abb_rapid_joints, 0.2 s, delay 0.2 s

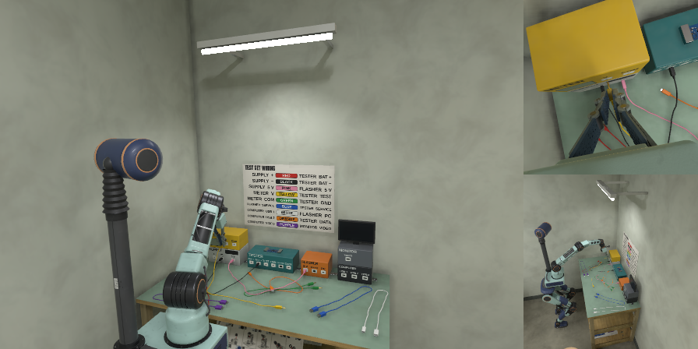R joints -11 52 27 57 -36 57 40, 725 254 885, 37 0 -93, 0 -100 0, 10. Torso joints 234. Base. Camera -755 -580 1510, 92 37 -15, 37 -93 -3
MoveAbsJ [-10.9,52.4,26.6,56.9,-35.9,57.3,39.6], vmax, fine, tool0;
g_MoveTo 9.9;
Set_torso [233.9];
Set_base [0.0,0.0,0.0];

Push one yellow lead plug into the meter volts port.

MoveAbsJ [-11.0,53.0,26.6,55.5,-35.9,57.9,39.1], vmax, fine, tool0;
g_MoveTo 0.1;
Set_base [0.0,-0.1,0.0];
